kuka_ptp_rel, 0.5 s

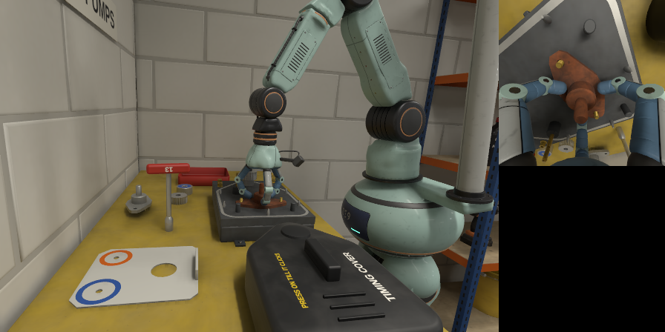R joints -8 21 123 -3 29 -19, 385 57 923, 0 -1 -100, 86 50 0, 50, tips 0 -33 134, 29 17 134, -28 17 134. Torso joints 296. Base. Camera 555 743 1161, -19 -96 -21, -98 18 5

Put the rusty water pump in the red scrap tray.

PTP_REL {A1 -0.08, A2 0.28, A3 0.21, A4 -0.06, A5 -0.48, A6 0.14}
GRIP(32.3)
SET_thumb({thumb_x 0.0, thumb_y 11.2, thumb_z -0.4})
SET_index({index_x -9.8, index_y -6.1, index_z -0.6})
SET_middle({middle_x 10.7, middle_y -6.5, middle_z -1.1})
